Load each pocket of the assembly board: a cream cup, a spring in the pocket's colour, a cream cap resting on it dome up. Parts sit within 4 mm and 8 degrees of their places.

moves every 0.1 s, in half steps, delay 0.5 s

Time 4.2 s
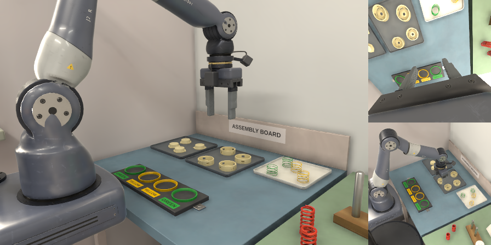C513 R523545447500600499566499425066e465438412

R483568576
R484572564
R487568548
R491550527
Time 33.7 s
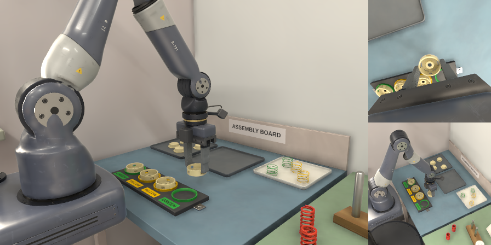C513 R504577434500600500566500425054e472442414

hold
R500502500
hold
hold
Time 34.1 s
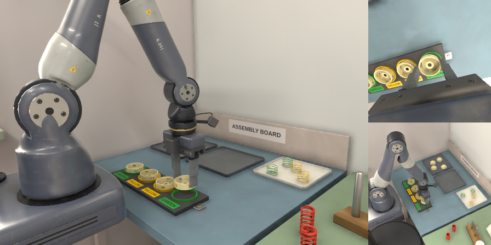C513 R498579421500600500566500425054e472440409

hold
hold
hold
hold
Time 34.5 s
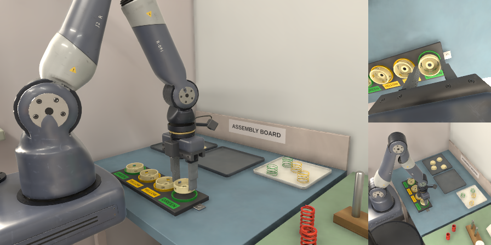C513 R498580420500600500566500425054e473441409

R500500500
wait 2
R498506499
R497512497
R497516497
R498518499
R498514499
R500510500
hold
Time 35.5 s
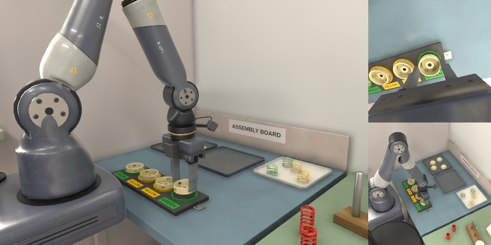C513 R497581420500600500566500425054e475442410

hold
R500498500500500500497
hold
hold
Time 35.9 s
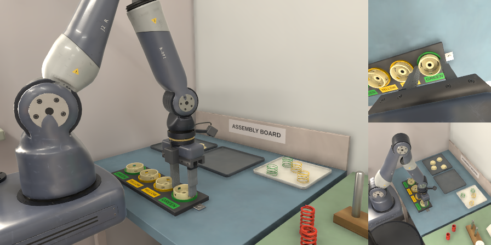C513 R497585420500600500566500425054e478444411

R500500497
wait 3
R500500500500500500510
hold
hold
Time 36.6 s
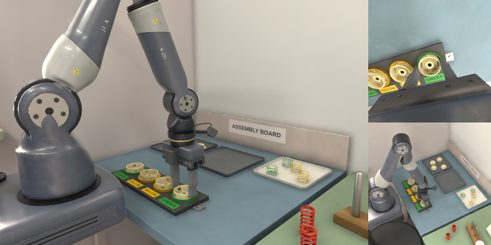C513 R497585420500600500566500425054e478444411

hold
R502488501
R506468502
R528460513
R562466532
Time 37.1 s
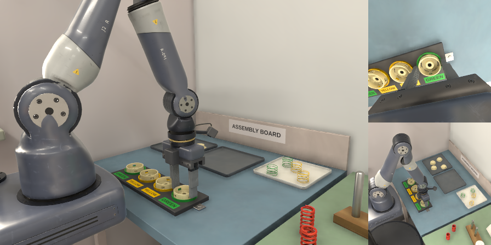C513 R497585420500600500566500425064e478444411

R587480545500500500478
R596490549
R599496549
R599496549
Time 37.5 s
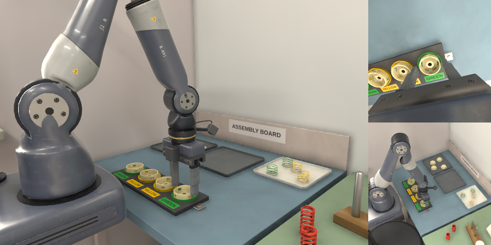C513 R499581421500600500566500425064e474441409

R599496549
R596496549
R596498549
R596498549
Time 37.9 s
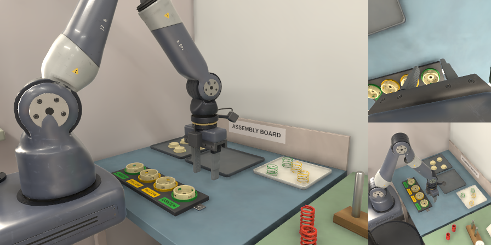C513 R517577430500600500566500425048e480446413

R596500547
R593504547
R575508537
R545510524
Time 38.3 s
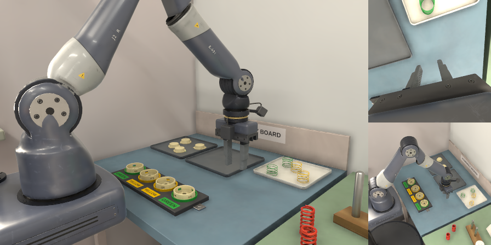C513 R539576441499600499566500425042e490455418

R521510509
R507506503
hold
hold
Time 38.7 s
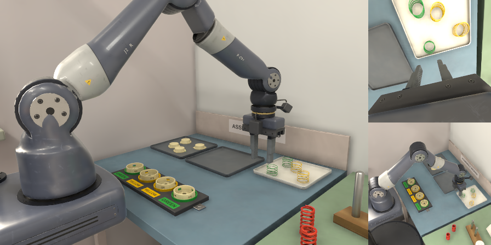C513 R559577451499600499566500425042e500468423

hold
hold
hold
hold
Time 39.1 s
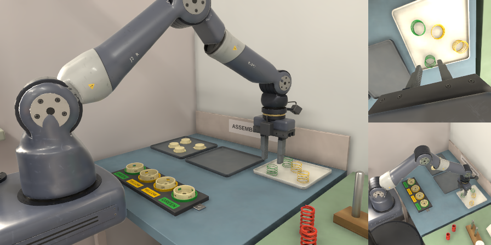C513 R564579454500600499566500425042e502471424

R497498497
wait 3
R500506497
R499516494
R499522494
R498524496
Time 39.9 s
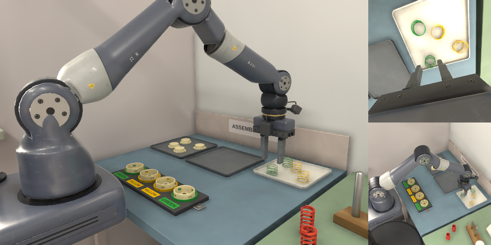C513 R564579454500600500566500425042e502471424

R498520499
R498512499
hold
R498500499
R498500499500500500487
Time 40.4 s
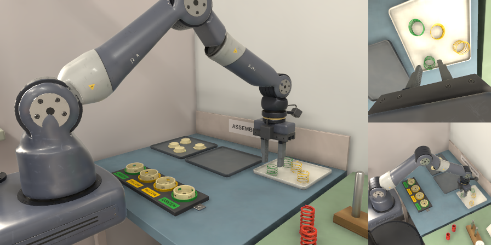C513 R564583453500600500566500425042e503473424

hold
hold
hold
hold
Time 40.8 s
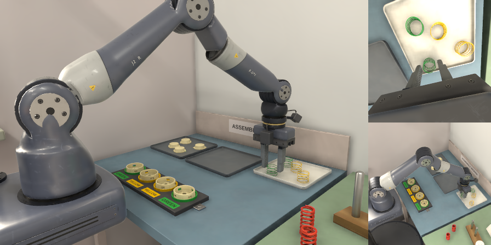C513 R564585453500600500566500425042e504474425

R498498499501500498497
hold
hold
hold
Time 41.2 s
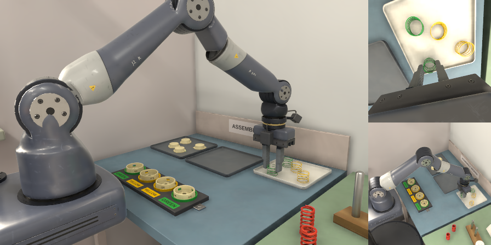C513 R564586453500600500566500425031e504474425

R497476500
R487456500
R455452502
R420462507
R399476511
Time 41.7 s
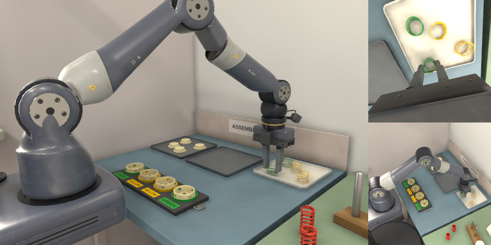C513 R564586453500600500566500425031e504474425

R393488511
R393494511
R392494510
R390494509500500503500
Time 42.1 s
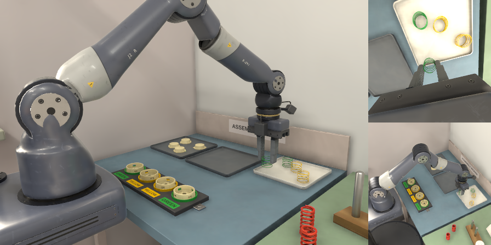C513 R555577454501600500566500425031e496464424

R392494510
R390494512
R392494510
R393494509
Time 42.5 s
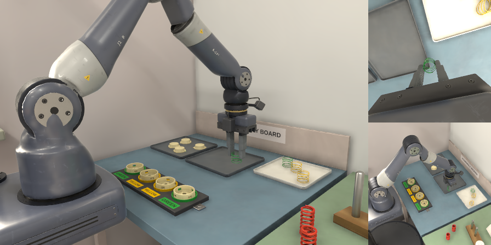C513 R531575457501600500566499425031e484453425

R393496509
R393496511
R392494510
R392494510
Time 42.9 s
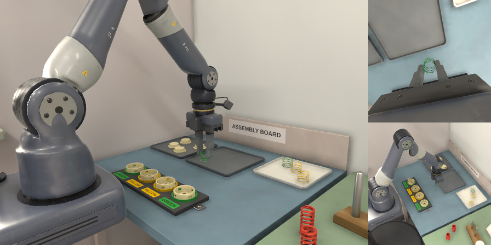C513 R508574459500600500566500425031e472446426

R394498510
R397502510
R408504508
R435508507
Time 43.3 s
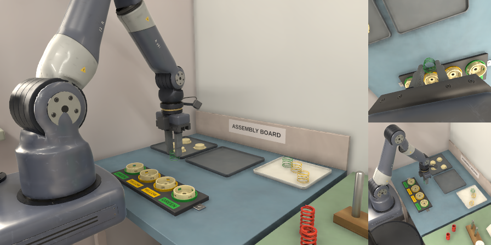C513 R484573462500600500566500425031e459441427

R463512504
R486510502
R497506500
hold
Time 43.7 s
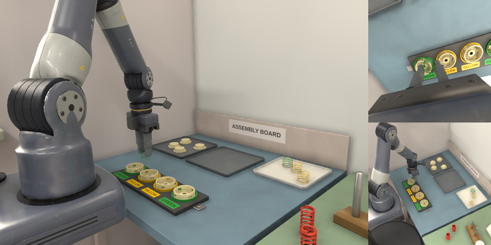C513 R462573464501600500566500425031e448439428

hold
hold
hold
hold
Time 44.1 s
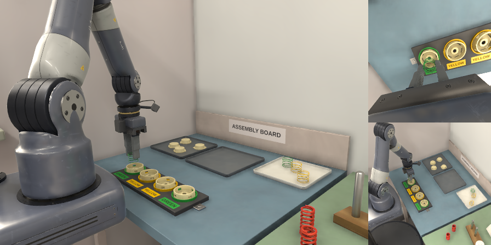C513 R457576465500600500566500425031e446440431

hold
hold
R501500498
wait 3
R501508498
R503518500
R502526501
R500528500
R501522498
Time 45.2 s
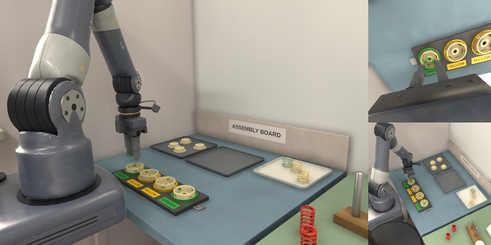C513 R458576465500600500566500425031e446440431

R501512498
R500504497
hold
R500500497
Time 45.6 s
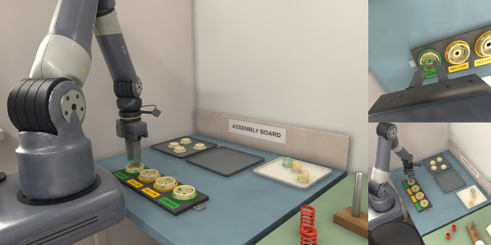C513 R458581465500600500566500425031e448443436

hold
R501500498500500500511
hold
hold
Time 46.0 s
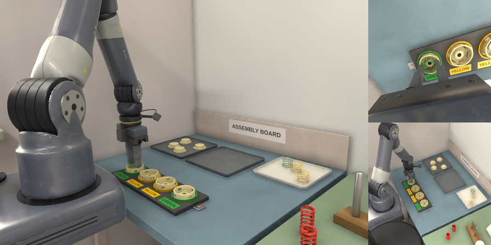C513 R458583465500600500566500425031e449444438

hold
R500494500
R501478498
R508460496
R537454489
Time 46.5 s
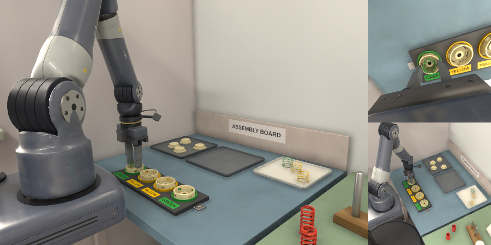C513 R458583465500600500566500425042e449444438

R569460484
R593476480
R602492479
R604500479
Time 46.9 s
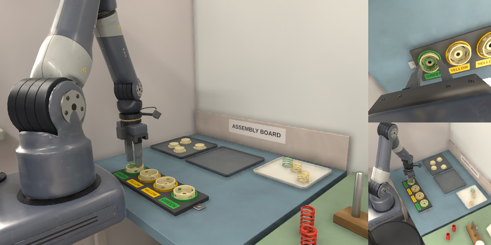C513 R459578465500600500566500425042e448442434

R606502477
R606504477
R606504477
R606502477
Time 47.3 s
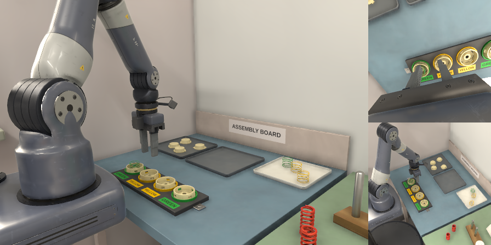C513 R477573461499600500566501425042e455440426

R606502477
R603504478
R606504477
R604502479
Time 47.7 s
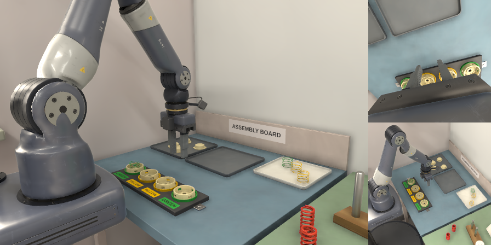C513 R499573457499600500566501425042e467443424

R604502479
R603502478
R603502478
R604502476
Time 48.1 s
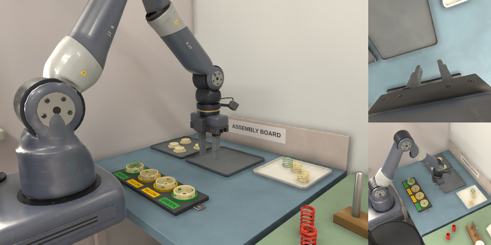C513 R522574452499600500566501425042e479449422

R603502478
R603502478
R600504478
R596508480
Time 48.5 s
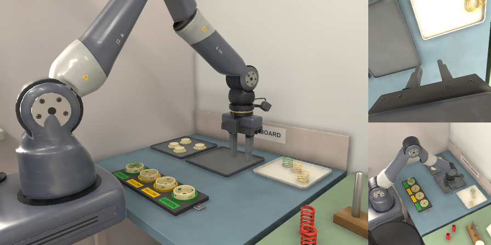C513 R545575447499600500566501425042e491457420

R586512482
R558512488
R531512494
R511506496
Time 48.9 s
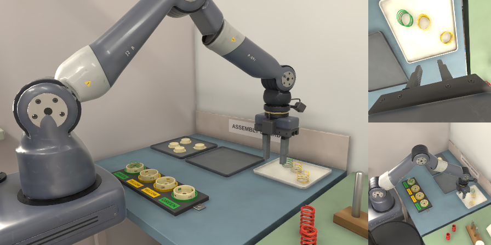C513 R568576442499600500566501425042e503469418

R503504497
hold
hold
hold
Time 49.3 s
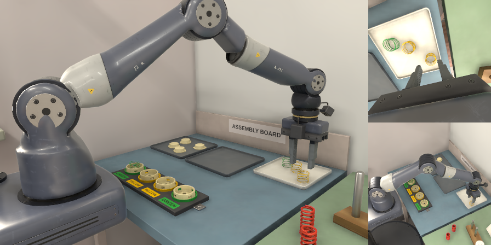C513 R581579440499600500566501425042e510480416

hold
hold
R497498500
hold
R497498500
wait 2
R498508499
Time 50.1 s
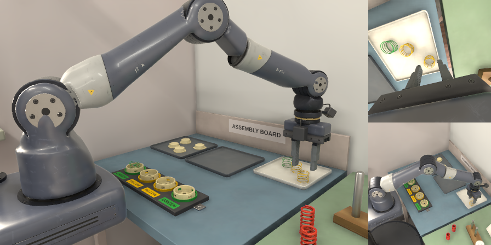C513 R582579439500600500566500425042e511480416

R500518497
R500522497
R498522499
R498518499
R498512499
hold
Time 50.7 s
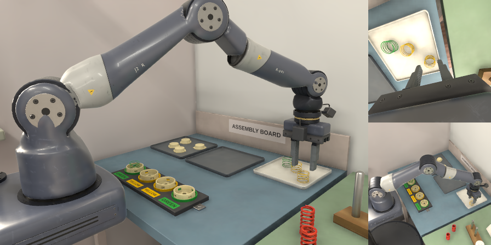C513 R582581440500600500566500425042e511481417

hold
R498498499501500498487
hold
hold
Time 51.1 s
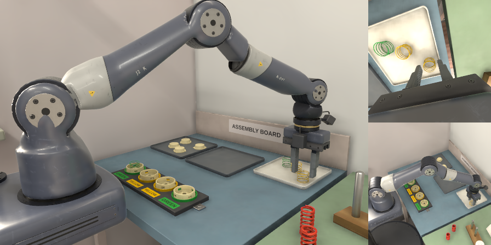C513 R582585439499600500566500425042e512484417

hold
hold
R497498500500500500497
hold
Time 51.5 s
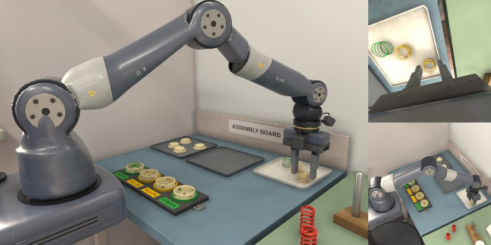C513 R582586439500600500566500425035e512483417

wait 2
R496476499
R487456500
R452452502
R415464506
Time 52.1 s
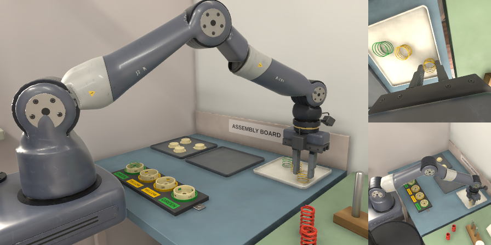C513 R582585440500600500566500425031e512483417

R396476511
R390488512
R389494510
R386494508
R386494508499500502500
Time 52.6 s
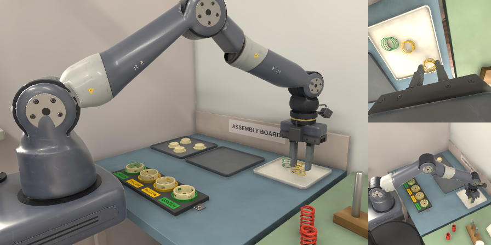C513 R575578440500600500566500425031e505471417

R388494508
R387494509
R387496509
R386496511
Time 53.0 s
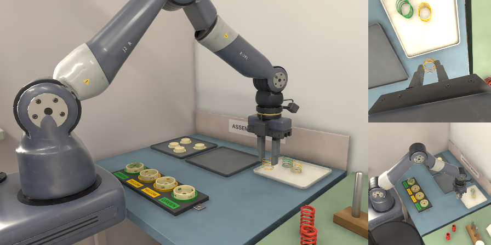C513 R551575443501600500566500425031e492457418

R390494509
R390494509
R390496509
R387496509
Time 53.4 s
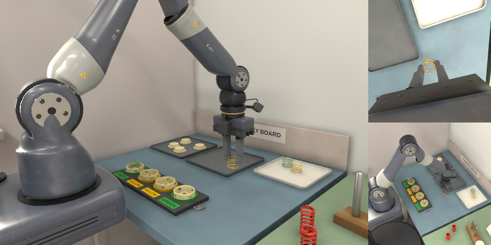C513 R527574445501600500566500425031e480448419

R389496510
R392500510
R403506509
R431510506
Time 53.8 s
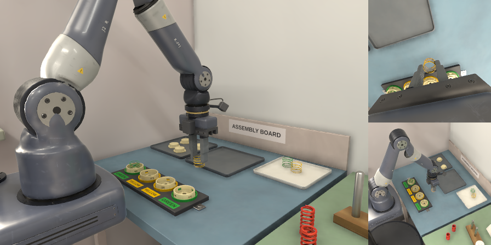C513 R503573447501600500566499425031e467441420

R459512503
R484510500
R496506499
hold
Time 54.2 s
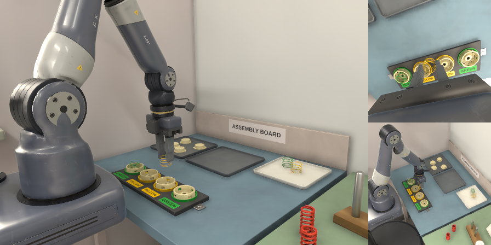C513 R479573450501600500566499425031e455438421

R500500500
hold
hold
hold
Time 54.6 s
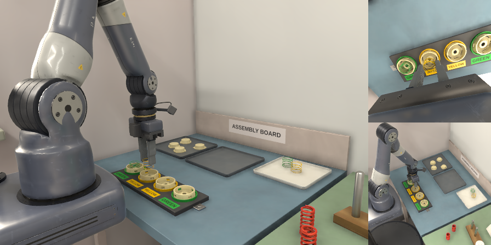C513 R471575450500600500566500425031e454438424

hold
R501500498
R503500497
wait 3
R501510498
R500520497
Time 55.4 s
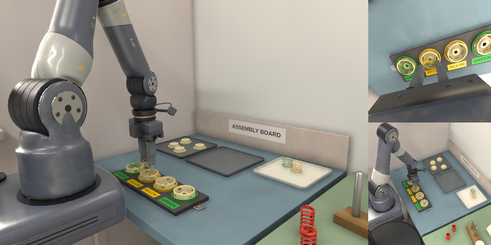C513 R471576451500600500566500425031e454438424

R498524499
R498524499
R501520498
R501514498
hold
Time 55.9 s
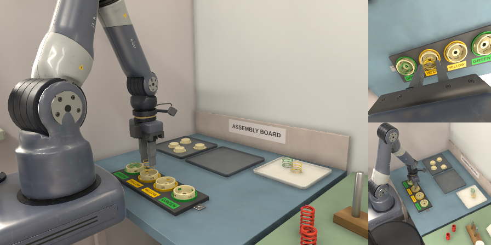C513 R471577450500600500566500425031e456440426

hold
hold
R501500498500500500511
hold
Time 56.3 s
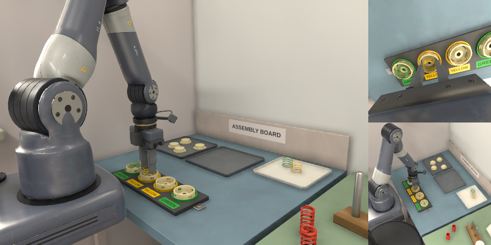C513 R471582450500600500566500425031e458442430

hold
R498498499
hold
hold
R503488500
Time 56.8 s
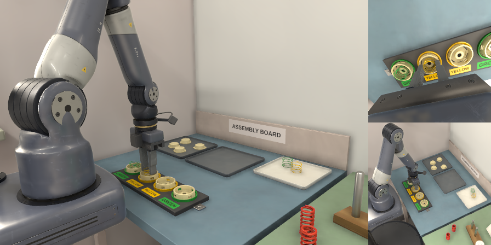C513 R471583450500600500566500425031e459443430

R506466499
R528456500
R568462501500496500500
R599478505500494500500
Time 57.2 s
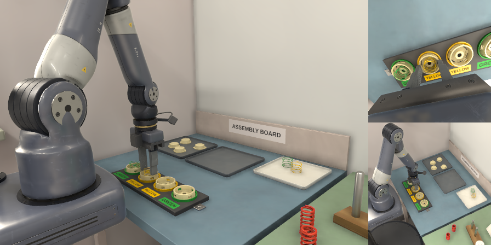C513 R471583450500600500566500425042e458443430

R610492507500492500500
R613500506500490500500
R613502506500488500500
R613502506501488498500
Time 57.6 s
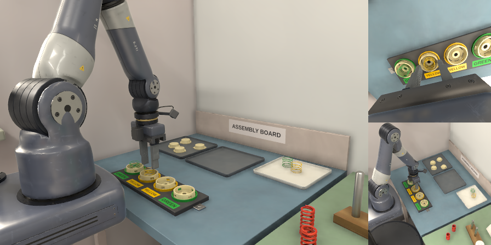C513 R476576451500600500566500425042e458439423

R613502506500490497500
R611502505500490497500
R610500507501490498500
R611500505500490500500
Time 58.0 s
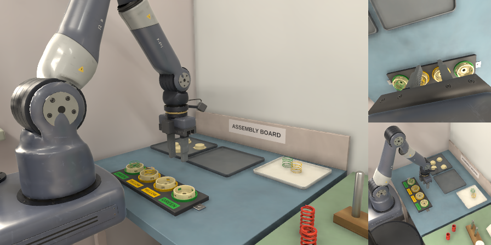C513 R500574452499600500571501430042e470444423

R611502505498490499500
R613502506500488497500
R613500506501488498500
R610502507501490498500
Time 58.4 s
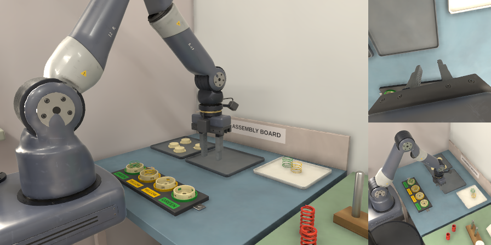C513 R524575453500600500577500436042e482451423

R613502506501490498500
R610504507501490498500
R606508506501490498500
R586512505500490497500
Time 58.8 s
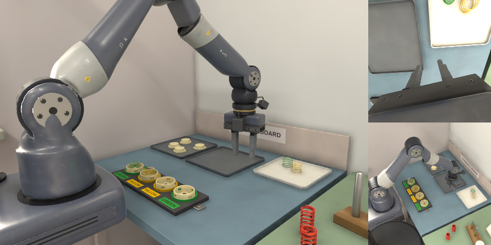C513 R549575455500600500582500442042e495462424

R554512503500492497500
R527508501
R510506500501498498500
hold
